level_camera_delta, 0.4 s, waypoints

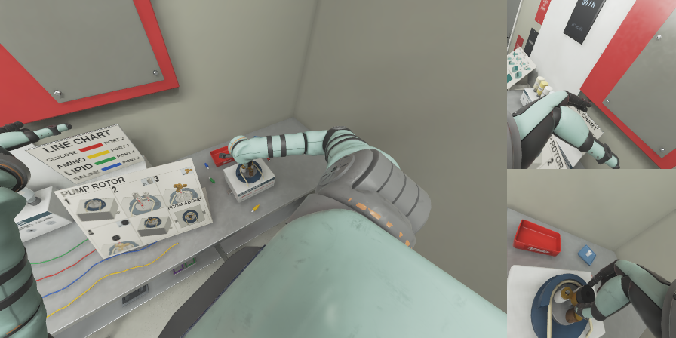R -21 565 480, 0 100 0, 27 0 96, 20, tips 13 16 104, 13 62 106, 5 36 62. L -397 201 255, 9 22 97, 99 -8 -8, 81, tips 13 10 103, 18 -89 104, 3 -89 105. Base. Head -45 52. Camera 723, 0 79 62, 100 0 0

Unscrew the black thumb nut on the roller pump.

R500501500500498500495t500505500i500495500m500500500 L500500500500500500500 B500500500 E500500
